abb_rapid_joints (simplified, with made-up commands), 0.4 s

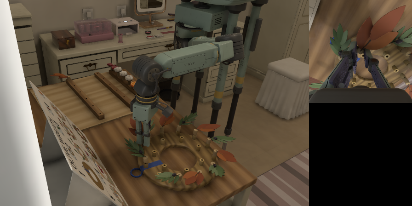R joints -65 111 95 82 69 88 -125, 757 231 86, 0 1 -100, -94 -33 0, 14. Torso joints 590. Base. Camera 1293 722 672, -65 -55 -52, -67 74 5
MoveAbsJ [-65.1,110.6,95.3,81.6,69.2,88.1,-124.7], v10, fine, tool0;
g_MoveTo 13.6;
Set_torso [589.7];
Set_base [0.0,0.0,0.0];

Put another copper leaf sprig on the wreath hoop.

MoveAbsJ [-65.3,109.5,96.3,82.7,70.2,86.6,-125.2], v50, fine, tool0;
g_MoveTo 0.0;
Set_base [-0.2,-0.1,0.0];
